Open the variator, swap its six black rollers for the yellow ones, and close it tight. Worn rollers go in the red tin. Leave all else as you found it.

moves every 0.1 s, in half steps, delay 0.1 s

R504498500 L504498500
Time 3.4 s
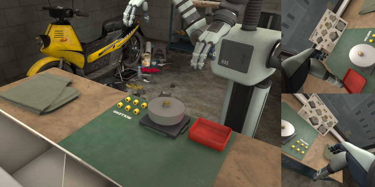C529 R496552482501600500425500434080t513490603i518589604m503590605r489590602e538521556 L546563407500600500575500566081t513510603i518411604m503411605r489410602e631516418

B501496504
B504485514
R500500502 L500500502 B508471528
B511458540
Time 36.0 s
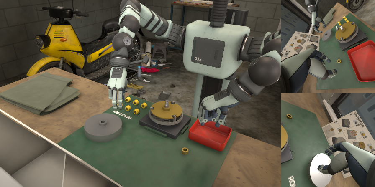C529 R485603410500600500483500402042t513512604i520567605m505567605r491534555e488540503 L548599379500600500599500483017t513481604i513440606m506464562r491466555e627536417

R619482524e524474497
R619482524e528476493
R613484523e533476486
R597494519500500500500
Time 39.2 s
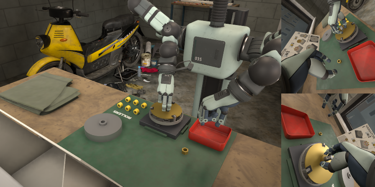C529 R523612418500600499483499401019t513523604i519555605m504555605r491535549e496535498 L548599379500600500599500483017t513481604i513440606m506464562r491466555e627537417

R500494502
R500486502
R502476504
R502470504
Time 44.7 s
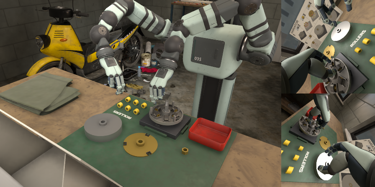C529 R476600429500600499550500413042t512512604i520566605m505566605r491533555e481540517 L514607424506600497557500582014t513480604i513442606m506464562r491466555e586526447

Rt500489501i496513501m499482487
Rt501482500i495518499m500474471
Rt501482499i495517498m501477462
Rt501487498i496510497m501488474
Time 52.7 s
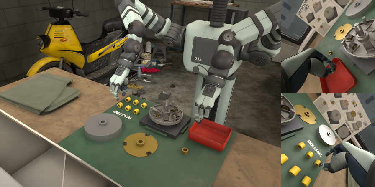C529 R479617444500600500443500418015t513520604i513559605m505537562r491534556e481537525 L548611402500600500557500582004t512473604i513451605m506462553r491464547e619525428

hold
hold
L504512500
L506528498
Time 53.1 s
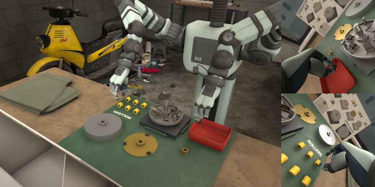C529 R479617444500600500443500418015t513520604i513559605m505537562r491534556e480537525 L548612402500600499557501582004t513473604i513451605m506462553r491464547e619525428

L506544498
L506552500
L504544500
L502530502t501489497i502511497
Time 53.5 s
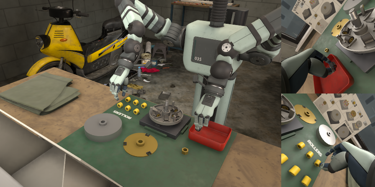C529 R479617444500600500443500418015t513520604i513559605m505537562r491534556e480537525 L549621401500600500557500582004t513473604i513451605m506462553r491464547e617529425

L502514502t500496499i500504499
Lt500501500i499500500
L502500500i500500499
Lt500501500i500499500
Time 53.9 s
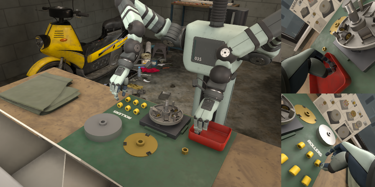C529 R479617444500600500443500418015t513520604i513559605m505537562r491534556e481537525 L549624401500600500557500582006t513474604i513449606m506462553r491464547e615530423

Lt500501500
L502496502t500503500i500497500
L502480502t500506500i500494500m500501502r500501502
L502460502t500505500m500502504r500501504
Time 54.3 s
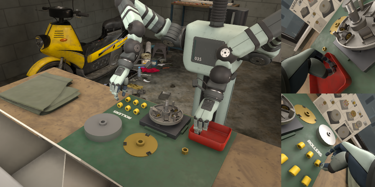C529 R479617444500600500443500418015t513520604i513559605m505537562r491534556e480537525 L549624401500600500557500582009t513476604i513448605m506462553r491464547e615531423

L500430502t500502500m500501506r500501504
L494412506m499501506r500501505e525468527
L471422521m499499505r500501504
L446448537m500500502r500501504
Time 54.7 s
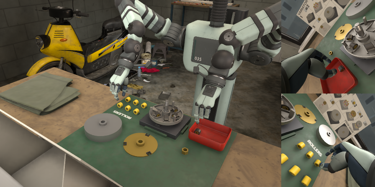C529 R479617444500600500443500418015t513520604i513559605m505537562r491534556e480537525 L548609402500600499557501582014t513480604i513442606m505464559r491466552e620525428

L422474550m500500502
R500500502 L416492554m500500501
L440510541
L469520524m500499501
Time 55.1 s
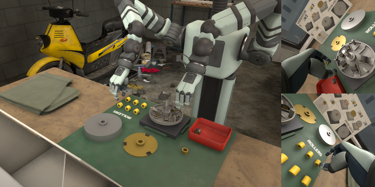C529 R479617444500600500443500418015t513520604i513559605m505537562r491534556e480537524 L532605412500600500557500582014t513479604i513442606m505464562r491466555e608522435

L490514508
hold
hold
hold
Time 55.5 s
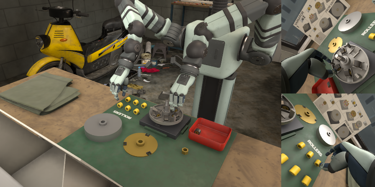C529 R479617444500600500443500417015t513520604i513559605m505537562r491534556e480537525 L529607414500600500557500582014t513479604i513442606m505463562r491466555e602523436

hold
hold
L504500500
hold
hold
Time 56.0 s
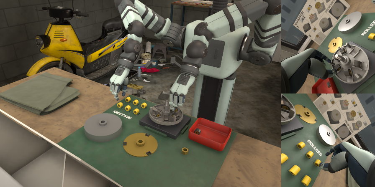C529 R479617444500600500443500418015t513520604i513559605m505537562r491534556e480537525 L529607414500600500557500582014t513479604i513442606m505463562r491466555e602523436

L504498502
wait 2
R500518504500502500500e490518496 L502516502
R496538508t500502500e486528493 L502532502500502502500i500502500
R496546506t500505500i500497500 L500538500t500496501i500506500
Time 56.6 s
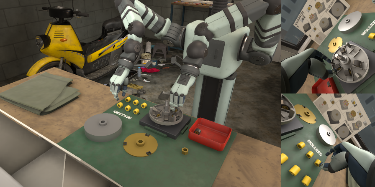C529 R479618444500600500443500418015t513520604i513559605m505537562r491534556e480538524 L530608414500600500557500582014t513479604i513442606m505463562r491466555e602524436

R500538502t500508500i500493500 L502530500t500492501
R504522502t500504500i500490500 L504518502t500495500i500506500
R502506502500502500500t500504500i500493500 Lt499495500i500505500
R502498502t500503500 Lt500496499i500504499
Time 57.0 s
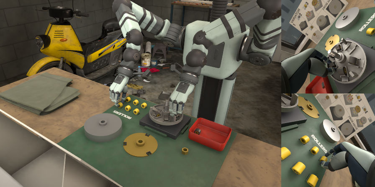C529 R478627445500600500443500418007t513526604i513554605m505537562r491534556e478542523 L529615414499600500558501582006t513474605i513448606m505463563r491466555e600526434

Rt500500499i500499500 Lt500490497i501509497m500500498r500500499
Rt500506498i501494498m500500499r500500499 Lt502485495i503515494m500500497r500500497
Rt501511496i502488496m500500497r500500497 Lt502484494i503516493
R502494502t501515495i502485494 L502494500i503516494m500500497
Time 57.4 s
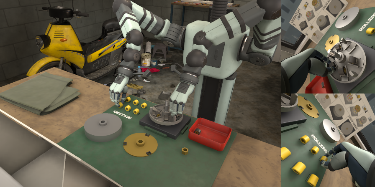C529 R478627445500600500442500419005t513526604i513551605m505537562r491534556e478542523 L529615414499600500558501582003t513472604i513449606m505463561r491466554e600526434

R502488502i502487495m500500497 L502488502m500500497r500500498
R504474502i502487495m500500497r500500498 L502474502t501485495r500500498
R504458500498498500500r500500498 L506462500500504500500m500500497r500500498
R504434500496498502500m500500497r500500498 L520454495500522500500
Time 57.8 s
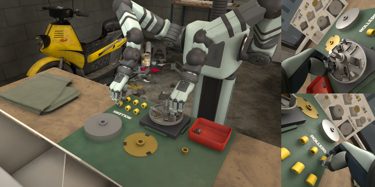C529 R478624445500600500442500419003t513527604i513550605m505537559r491534553e478541523 L529613414499600500558501582003t513472604i514449606m505463558r491466552e601525435

R508416500494500504500r500500498 L540456490500544500500t502485495m500500498r500499498
R529420489490500508500 L561470483500564500500m500500498e620510450
R553440473488500509500t502514496m500500498r500501498 L575486480500576500500
R576468454488500511500 L579498476500580502500m500500498r500499498
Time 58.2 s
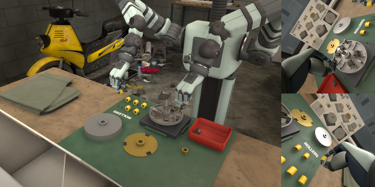C529 R480609444497600496443495418003t513527604i513550605m505537556r491534550e482534528 L536604412500600500578500562003t513472604i514450606m505463555r491466549e618523430

R593488443486500511500e550474418 L577502478500580502500
R603500441484500511500m500500498r500501498 L571512481500578500500
R603500443484500511500 L559522485498572500500
R594500447486500509500 L536532492498554500500
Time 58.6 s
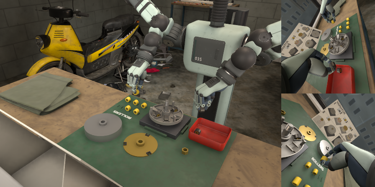C529 R498605433490599486443483419003t513528604i513550605m505537554r491535548e493528513 L552605407499600500599501510003t513472604i514450606m505463553r491465548e642532422

R580502454488500507500 L514534499500532500500
R551512472 L500522502500514500500
R525520487
R508514498 Lt503485495m500499499r500499499
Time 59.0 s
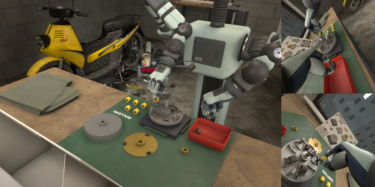C529 R515607423485597479444475421003t513528604i513550605m505537553r491536547e508526498 L557611405499600500598501483003t513472604i514450606m505463553r491465547e644537419

hold
R500500504
hold
hold
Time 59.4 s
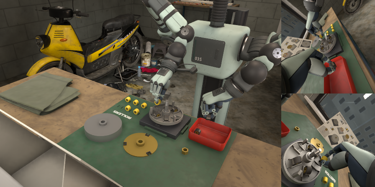C529 R516609422486597479444474421003t513528604i513550605m505537553r491536547e509527496 L557611406499600500598501482003t513472604i514450606m505462552r491464547e644537419

hold
R498498504 L498498504
R496498506 L496498504
hold
hold
